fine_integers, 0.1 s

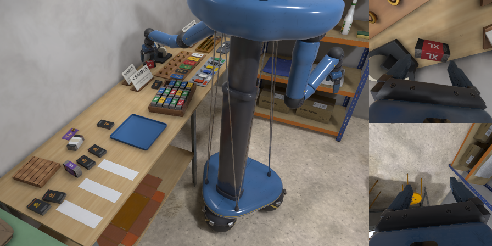R 396 -331 142, 30 -11 -95, 78 60 18, 94. L 167 888 78, 14 30 -95, -91 42 0, 94. Base. Camera -1223 -501 1040, 61 47 -63, 59 -81 -3
39574,-33097,14190,12698,25137,572,9400,16660,88767,7834,-15309,24061,2600,9359,0,0,0

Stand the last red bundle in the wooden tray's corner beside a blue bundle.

39583,-33113,14178,12697,25136,574,9400,16538,88566,7598,-15305,24067,2604,9359,1,3,1
